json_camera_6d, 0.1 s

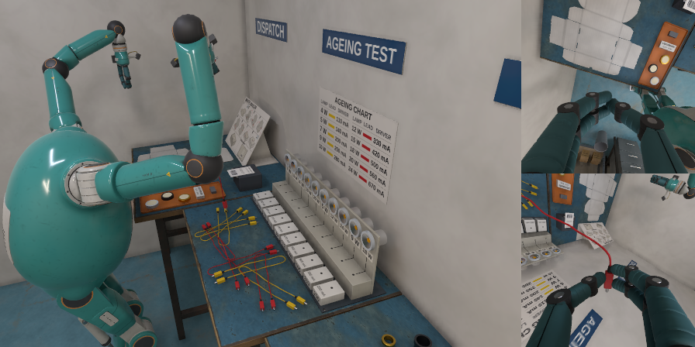R -148 -322 1029, 4 -4 100, -55 -84 -1, 6, tips 0 -12 145, 12 12 146, -12 12 146. L -604 -402 1635, 4 89 45, 54 36 -76, 0, tips 0 6 145, 12 -3 146, -12 -3 146. Base. Camera 824, -3 -89 -45
{"right": {"position": [-0.148, -0.322, 1.029], "rotation": [-0.834, 0.549, 0.053, -0.550, -0.835, -0.011], "gripper": 0.006, "thumb": [0.000, -0.012, 0.145], "index": [0.012, 0.012, 0.146], "middle": [-0.012, 0.012, 0.146]}, "left": {"position": [-0.604, -0.402, 1.635], "rotation": [0.839, -0.272, 0.471, 0.542, 0.362, -0.758], "gripper": 0.000, "thumb": [0.000, 0.006, 0.145], "index": [0.012, -0.003, 0.146], "middle": [-0.012, -0.003, 0.146]}, "base": [0.000, 0.000, 0.000]}

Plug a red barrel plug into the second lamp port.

{"right": {"position": [-0.148, -0.322, 1.029], "rotation": [-0.834, 0.549, 0.053, -0.550, -0.835, -0.011], "gripper": 0.000, "thumb": [0.000, -0.005, 0.142], "index": [0.012, 0.006, 0.144], "middle": [-0.012, 0.007, 0.144]}, "left": {"position": [-0.604, -0.402, 1.635], "rotation": [0.839, -0.272, 0.471, 0.542, 0.362, -0.758], "gripper": 0.000, "thumb": [0.000, 0.004, 0.144], "index": [0.012, -0.002, 0.146], "middle": [-0.012, -0.002, 0.146]}, "base": [0.000, 0.000, 0.000]}
